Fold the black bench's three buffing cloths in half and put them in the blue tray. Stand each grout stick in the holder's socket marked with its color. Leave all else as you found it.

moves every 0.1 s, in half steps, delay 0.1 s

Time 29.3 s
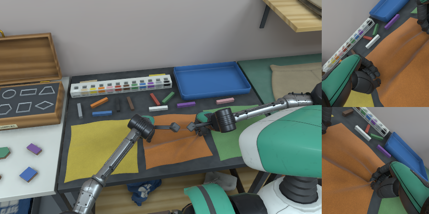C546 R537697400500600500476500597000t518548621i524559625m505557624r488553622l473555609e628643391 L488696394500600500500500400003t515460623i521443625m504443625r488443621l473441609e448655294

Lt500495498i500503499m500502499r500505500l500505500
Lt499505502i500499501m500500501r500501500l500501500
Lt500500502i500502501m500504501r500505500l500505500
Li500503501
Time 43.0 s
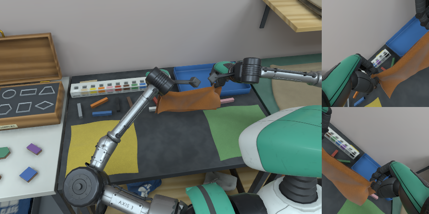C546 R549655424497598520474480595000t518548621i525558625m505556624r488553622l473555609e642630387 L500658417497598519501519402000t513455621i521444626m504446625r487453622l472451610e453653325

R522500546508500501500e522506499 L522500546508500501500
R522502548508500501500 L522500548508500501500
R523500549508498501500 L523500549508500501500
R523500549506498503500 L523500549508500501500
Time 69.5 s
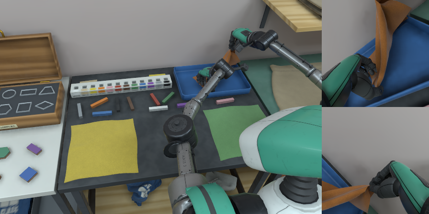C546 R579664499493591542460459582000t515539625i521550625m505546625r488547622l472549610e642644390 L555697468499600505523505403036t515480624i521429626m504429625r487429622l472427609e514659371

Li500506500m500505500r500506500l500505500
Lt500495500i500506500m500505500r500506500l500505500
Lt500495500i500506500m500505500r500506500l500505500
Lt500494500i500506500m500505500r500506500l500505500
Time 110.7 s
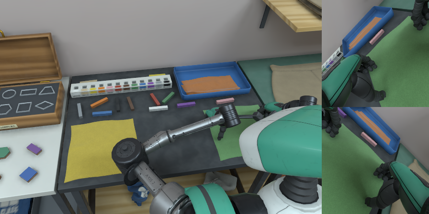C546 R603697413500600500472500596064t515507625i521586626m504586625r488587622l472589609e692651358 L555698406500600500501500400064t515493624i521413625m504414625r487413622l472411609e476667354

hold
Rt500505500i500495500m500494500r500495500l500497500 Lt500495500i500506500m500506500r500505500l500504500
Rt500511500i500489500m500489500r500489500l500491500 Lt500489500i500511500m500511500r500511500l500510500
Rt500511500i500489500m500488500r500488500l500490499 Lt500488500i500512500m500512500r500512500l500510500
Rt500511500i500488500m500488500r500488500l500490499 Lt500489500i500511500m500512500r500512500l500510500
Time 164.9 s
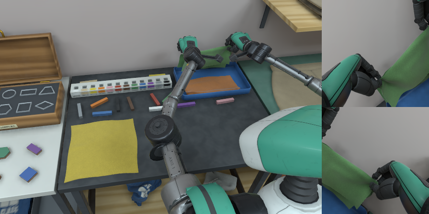C546 R577667501490581558471442576000t521545621i524558625m505543623r487547621l472549609e646649390 L530667493490581558498558418000t517465623i521452625m503456624r488453622l473451609e501657368

R502526502 L498524502
R502526502e502506500 L498524500
R502524500 L500526498
R503520496 L499522496
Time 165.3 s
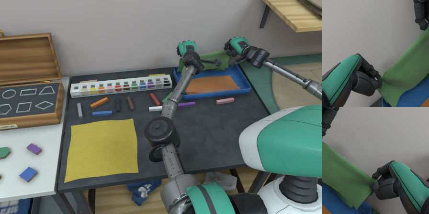C546 R577673501490581558471442576000t521546621i524558625m505543623r487547621l472549609e647652390 L530672493490581558498558418000t517465623i521452625m503456624r488453622l473451609e500659368

R503518492 L499518492
R504516487 L500516486
R504516485 L502516484
R504514483 L502514484
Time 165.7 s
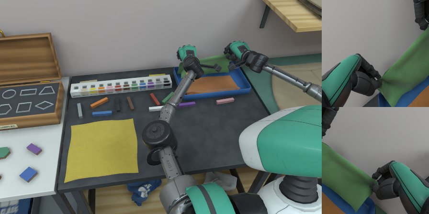C546 R578677499490581558471442576000t521546621i524558625m505543623r487547621l472549609e649654390 L530677491490581558498558418000t517465623i521452625m503456624r488453622l473451609e498662367

R504514483 L502514484
R504514483 L502514484
R504512483 L502512484
R504510485 L500510486
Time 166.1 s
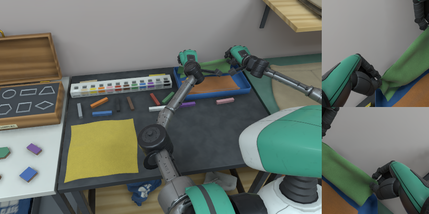C546 R579680495490581558471442576000t521546621i524558625m505543623r487547621l472549609e653656388 L531680487490581558498558418000t517465623i521452625m503456624r488453622l473451609e494665365

R505508489 L500508488
R501506494
hold
L500500500
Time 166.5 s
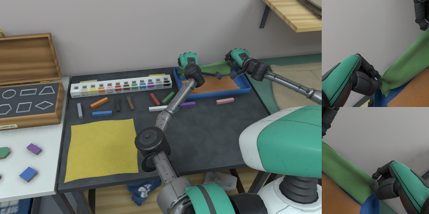C546 R579682494490581558471442576000t521546621i524558625m505543623r487547621l472549609e654657388 L531682486490581558498558418000t517465623i521452625m503456624r488453622l473451609e493666364

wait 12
R502498500
hold
hold
hold
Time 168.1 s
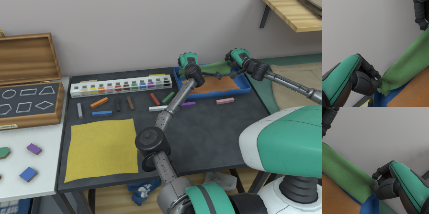C546 R579682494490581558471442576000t521545621i524558625m505543623r487547621l472549609e654657388 L531682486490581558498558418000t517465623i521452625m503456624r488453622l473451609e493666364

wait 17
R501500494 L499498492
R502500488 L500500486
R504500481 L502500484
R505500479e517494494 L504500481
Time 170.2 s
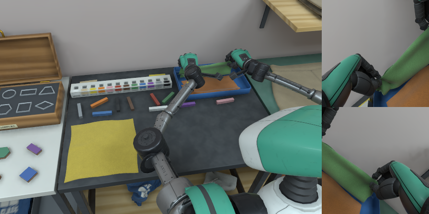C546 R579682492490581558471442576000t521546621i524558625m505543623r487547621l472549609e655657388 L531682484490581558498558418000t517465623i521452625m503457624r488453622l473451609e492667364

R505502477 L503500477e483500492
R505500477 L503502475e481500490
R505502475 L505502475
R505502475 L505504475500500500500
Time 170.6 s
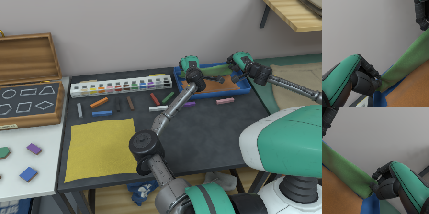C546 R580682488490581558471442576000t521546621i524558625m505543623r487547621l472549609e659657386 L532682479490581558498558418000t517465623i521452625m503457623r488453622l473451609e488667362

R505502475 L505502475
R505502475 L503502475
R505502477 L503502477
R505502477 L503502479
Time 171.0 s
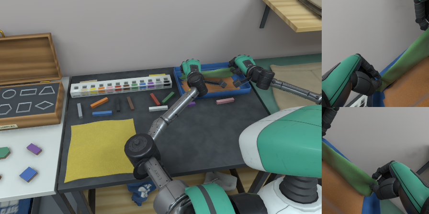C546 R581683482490581558471442576000t521546621i524558625m505543623r487547621l472549609e663658384 L533683474490581558498558419000t517465623i521452625m503457623r488453622l473451609e485669360

R503506479498500500500 L504506481
R504508483 L504508481
R504510485 L502510484
R504510483 L502510486498500500500
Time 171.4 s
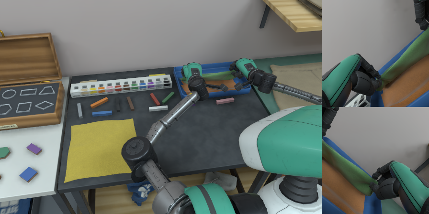C546 R582684478490581558471442576000t521546621i524558625m505543623r487547621l472549609e666659382 L534685470490581558498558419000t517465623i521452625m503457623r488453622l473451609e482671358

R504512483498500500500 L502510486
R502512486 L504510483
R502512486498500498500 L502512484
R502510486 L502512486498500500500
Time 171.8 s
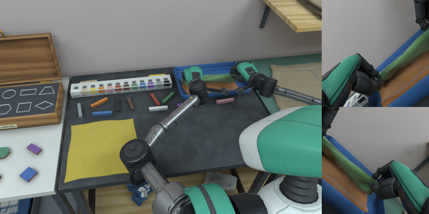C546 R583687475490582557471443577000t521545621i524558625m505543623r487547621l472549609e668660381 L535687467490581557498557418000t517465623i521452625m503457623r488453622l473451609e481672357

R502510486498500500500 L502510488e494498497
R504510487 L502510488498500498500
R502508488498500500500 L502508488
R503508490 L502508488498500500500
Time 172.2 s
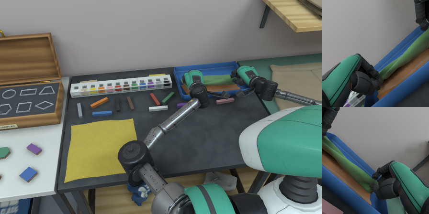C546 R583689472490582556471444577000t521545621i524558625m505543623r487547621l472549609e669661380 L535689464491582556498556417000t517465623i521452625m503457623r488453622l473451609e480673356

R503508490498500500500 L501508490
R503506492 L501506492498500500500
R501502496e502492500 L499502494
R500500498
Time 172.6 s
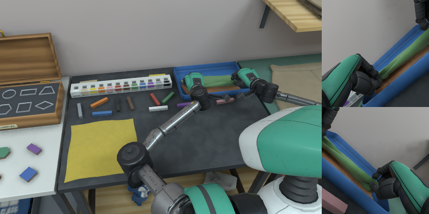C546 R584691470490583555471445578000t521545621i524558625m505543623r487547621l472549609e670661380 L536691462491583555498555417000t517465623i521452625m503457623r488453622l473451609e479674355

hold
L500500500
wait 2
R500496498t499525486i496481492m500494496 L500496498t502468485
R502496498498500500500t498516492i497487495m499501499r500505501l499504500 L500494498t501476490i499513493m501501498r500496500l499496500
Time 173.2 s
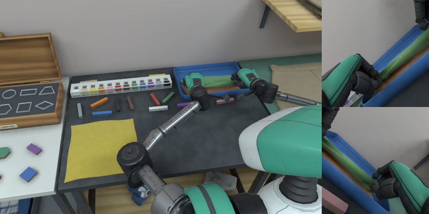C546 R584691470490583555471445578000t520546621i523559625m505543623r487547621l472549609e670660380 L536691462491583555498555416000t517465623i521452625m503457623r488453622l473451609e479674355

R502494498t496497500i498499498m499514502r499514501l499510501 L499494496t499494498i500494500m500488501r499489500l498489501
R502492498t495483503i500506500m499520503r500516500l500516500 L499494496498500500500t498506501i501485501m500482502r500486500l499481501
R501492496498500498500t495480504i499507500m500516501r501511499l500513500 L499492496t498510502i503484501m500481502r500484501l500486500
R501492494t496489503i500501501m500508500r501502500l501504499 L501492496498500498500t498504502i502494500m501493501r500497500l501499499
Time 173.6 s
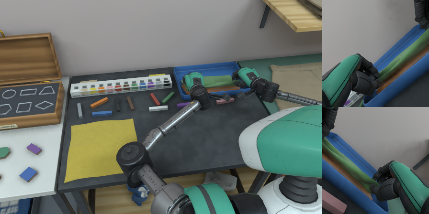C546 R584690470490583554471446579008t517537623i521562625m504558625r487561622l472562610e670660380 L536690461490584554498554416008t516465623i520441626m503442625r487441622l471436610e479673355

R499492494498500500500t499494501i500503500m500507500r500504500l501505500 L501490496496500499500t500504500i501497499m501495500r500496500l501499499
R499488496496500501500t500493500i500507500m500510501r500509500l501509500 L501488496t500507500i500494500m500493500r500493499l501493499
R501486496496500499500 L501486496496500501500i499492500m500492500r500491500l501491500
R501484494496500499500 L501486494496500499500t500506500r500494500l500493500
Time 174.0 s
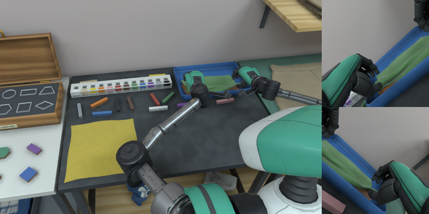C546 R584688469491585552471448580031t515524624i521570625m504570626r488570622l473572610e671658380 L536688460491585552499552414029t515475624i521431626m504431625r487431622l473429609e479672355

R501484494496500499500 L501484494496500499500
R501484494496500499500t500499500i500501500m500501500r500501500l500502500 L501484494494500499500i500499500m500499500r500499500
R501482492494500499500t500493500i500507500m500506500r500507500l500507500 L501482492494500499500t500507500i500493500m500493500r500494500l500494500
R501478490492500499500t500489500i500511500m500511500r500511500l500508500 L501478490492500499500t500511500i500489500m500489500r500489500l500490500
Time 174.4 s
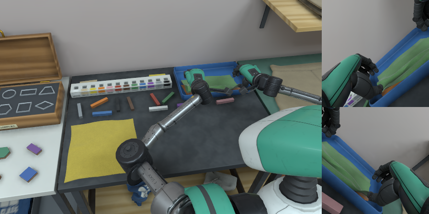C546 R584685467492587549470451582035t515522624i521572625m504572626r488572622l473575609e671657380 L536685459492587549499549413034t515478624i521429625m504429625r487428622l472426609e479670356

R500476488490500499500i500509500l500507500 L500476486490500499500l500491500e498476502
R500474486490500499500l500505500 L502476486490500499500m500495500
R500474486490500497500 L500474484490500497500
R500478486490500497500 L500476484490500497500
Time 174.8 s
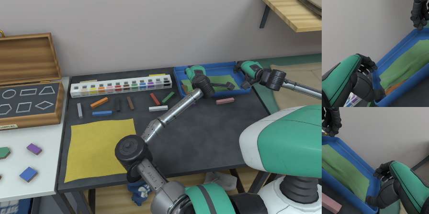C546 R584680464492590543470457585056t515512624i521582626m504583626r488583622l473584610e671653379 L536680456493590543500543410055t515488624i521418625m504418625r487418622l472416609e478666356

R500476486490500499500 L500476486490500499500
R500478486490500499500 L500478486490500499500
R500480488492500499500 L500480488492500499500
R499484490494500499500 L501482490494500499500
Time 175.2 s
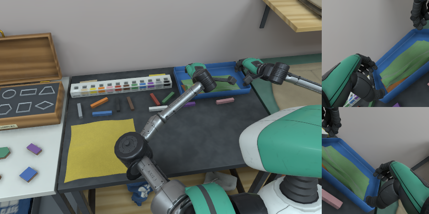C546 R585675461493593536469464588056t515511624i521582626m504583626r488583622l473585610e671650380 L536675453494593536500536407055t515488624i521418625m504418625r487417622l472415609e479663357

R499490494
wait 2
R500498500
B500501500
B500507500
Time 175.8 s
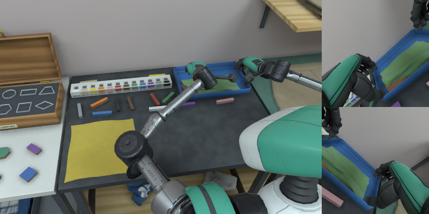C546 R584674460494594534469466589056t515511624i521582626m504583626r488583622l473585610e670649380 L536674452494594534500534406055t515488624i521418625m504418625r487417622l472415609e479662357

B500518500
B500531499
R492498497500500498500 B500543499
B500552500
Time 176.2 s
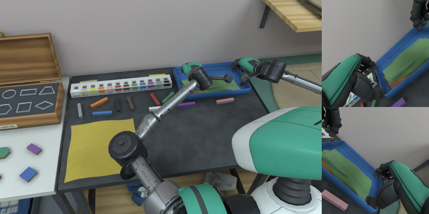C546 R578674459493594534469466589056t515511624i521582626m504583626r488583622l473585610e663649378 L530674451494594534500534406055t515488624i521418625m504418625r487417622l472415609e472662356

B500558500
B500561499
B500561499
B500559499
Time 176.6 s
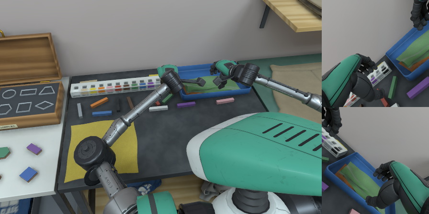C546 R553674454494594533469466589056t515511624i521582626m504583626r488583622l473585610e639649373 L505674446494594534500534406055t515488624i521418625m504418625r487417622l472415609e447662351

B500554499
B500545499
B500534500
B500522500
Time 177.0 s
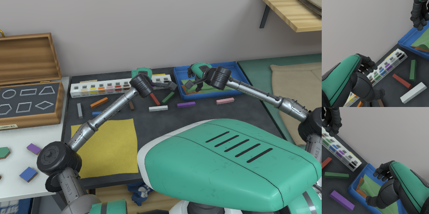C546 R530674449495594534469467589056t515511624i521582626m504583626r488583622l473585610e616649369 L482674441495594534500534406055t515488624i521418625m504418625r487417622l472415609e425662347

B500510500
hold
hold
hold
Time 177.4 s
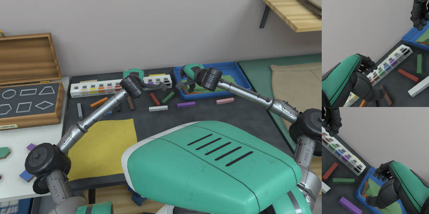C546 R525674448494594533469466589056t515511624i521582626m504583626r488583622l473585610e611649368 L477674440494594534500534406055t515488624i521418625m504418625r487417622l472415609e419662346

hold
R486500488498500500500t500499500i500501500m500501500r500501500l500501500 L486500488498500500500t500501500i500498500m500499500r500499500l500499500
R477504479496500501500 L477502477496500499500
R468504472496500499500 L468504470496500499500i500499500m500499500
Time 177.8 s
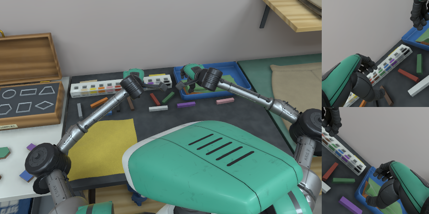C546 R523674447494594532469467589057t515511624i521583626m504583626r488583622l472586610e610649368 L475674439494594533500533406056t515489624i521417625m504417625r487417622l472415609e417662344

R463504466494500499500 L463504466496500499500
R459504463494500499500 L459504463494500499500
R457504461494500499500 L457506461492500499500
R452506458492500499500e470490516 L454506458492500499500
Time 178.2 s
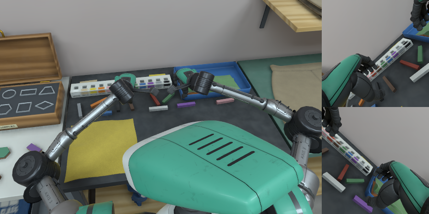C546 R517675440495596529469471591058t515511624i521583626m504584626r488584622l472586610e606649370 L469675432495595530500530405057t515489624i521417625m504417625r487417622l472414609e411663339

R450506458492500499500e468488516 L452506456492500499500e458496455
R450506456492500499500e464492517 L450508454492500499500e459494449
R447506452492500499500e464492515 L447506452492502499500
R447508450492500499500 L447506450492502497500
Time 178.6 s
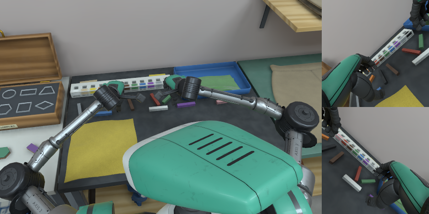C546 R505677429495597523469477592058t515511624i521583626m504584626r488584622l472586610e597647374 L457677421496597524500524403057t515489624i521417625m504417625r487417622l472414609e400663326

R445508453492500497500 L447508450492500497500
R446508455492500499500 L447508452492500499500
R448508454492500499500 L447508452492500499500
R449508452492500499500 L447508452490500499500
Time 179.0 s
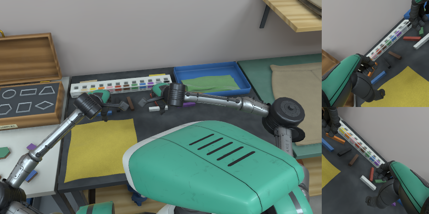C546 R494678420496598518469482593058t515511624i521583626m504584626r488584622l472586610e590646377 L447679412498598519500519402057t515489624i521417625m504417625r487417622l472414609e395662316

R450508454492500499500e451494510 L450508454490500497500
R452510458492500499500e455494508 L454508456492500497500
R454510460492500499500e454496506 L456510457492500499500
R459508461492500499500 L459508461494500499500
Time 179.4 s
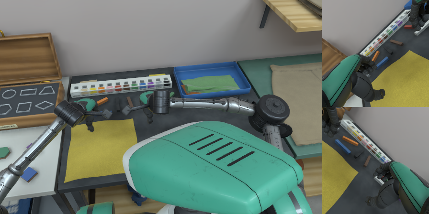C546 R484681410498599511469488594058t515511624i521583626m504584626r488584622l472586610e579646379 L436681401499599513501513401057t515489624i521417625m504417625r487417622l472414609e390660303

R463510464494500499500 L463510464494500499500
R470514472494500499500 L470514472494500499500
R479518479 L479520477494500499500
R483522480496500501500 L483524480494500501500
